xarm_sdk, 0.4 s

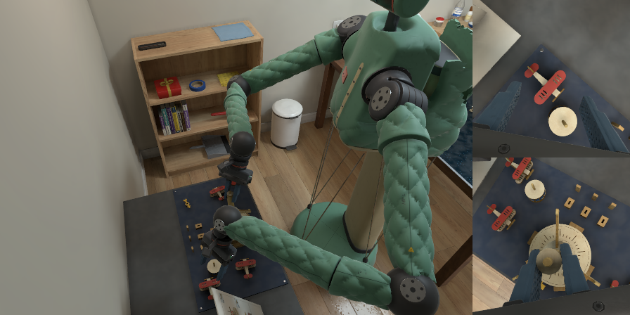R 608 334 211, 24 41 -88, 87 -50 0, 23. L 673 567 129, 30 30 -91, 71 -70 0, 71. Camera 563 1054 1136, 2 -71 -71, -100 1 -3
right.set_servo_cartesian([607.7, 334.0, 211.1, -180.0, -28.5, 60.2])
right.set_gripper_position(175)
left.set_servo_cartesian([672.6, 566.7, 129.4, 179.9, -25.1, 45.6])
left.set_gripper_position(546)

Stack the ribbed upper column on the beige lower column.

right.set_servo_cartesian([607.4, 334.1, 195.3, -180.0, -28.7, 60.1])
right.set_gripper_position(6)
left.set_servo_cartesian([672.2, 567.2, 129.5, 179.9, -25.1, 45.6])
